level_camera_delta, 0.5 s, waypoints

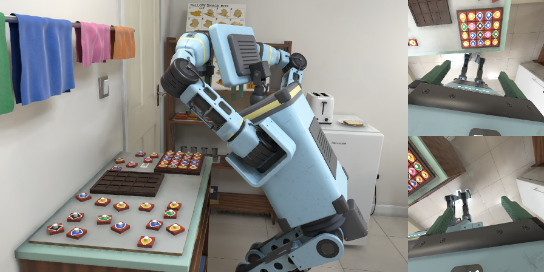R 169 259 1671, 0 100 0, 37 0 93, 110. L -4 209 1379, 0 100 0, 37 0 93, 110. Base. Camera 1392, 1 27 96, 100 -3 0

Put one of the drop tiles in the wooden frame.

R500500499500500500500 L500500499500500500500 B519463465
